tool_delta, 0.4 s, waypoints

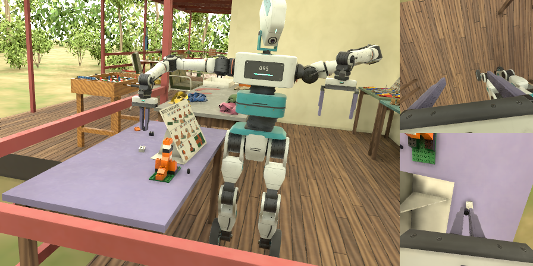R -268 476 1778, 0 100 0, -97 0 23, 14. L 656 292 1558, 0 100 0, -97 0 24, 128. Base. Camera 618, 2 26 96, 100 -7 0

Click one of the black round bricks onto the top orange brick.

R641431449500500500486 L500500500 B500500500
